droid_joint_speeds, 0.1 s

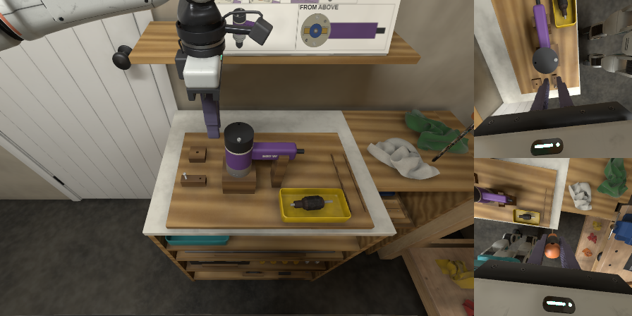R joints 128 65 -97 96 110 -115 -145, 403 -373 391, 0 0 -100, 0 -100 0, 32. L joints 100 19 -89 86 99 -94 -22, 477 49 244, 1 -1 -100, -100 0 -1, 20. Torso joints 402. Base. Head 0 52. Camera 145 0 564, 62 0 -79, 0 -100 0

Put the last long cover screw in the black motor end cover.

[0.00, -0.01, 0.00, -0.01, 0.00, -0.01, 0.00, 1.00, -0.11, 0.47, -0.31, 0.32, -0.11, 0.33, -0.19, 0.84, -0.004, 0.000, 0.000, 0.00, 0.00, 0.00]
